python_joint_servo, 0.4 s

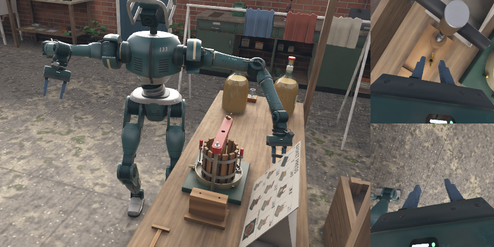R joints 119 95 -103 131 -102 93 9, 363 -417 321, 35 -19 -92, 37 -87 32, 60. L joints 61 84 -95 69 -71 35 -18, 414 644 73, 40 4 -91, 11 -99 0, 34. Torso joints 351. Base. Camera 1696 214 913, -89 -1 -46, -4 100 5
right.servo_j([2.071, 1.651, -1.794, 2.282, -1.787, 1.623, 0.161])
right.gripper.move(0.060)
left.servo_j([1.071, 1.469, -1.662, 1.198, -1.233, 0.604, -0.319])
left.gripper.move(0.034)
torso.move(0.351)
base.move(0.000, 0.000, 0.000)

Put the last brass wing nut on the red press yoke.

left.servo_j([1.066, 1.382, -1.791, 1.094, -1.050, 0.505, -0.464])
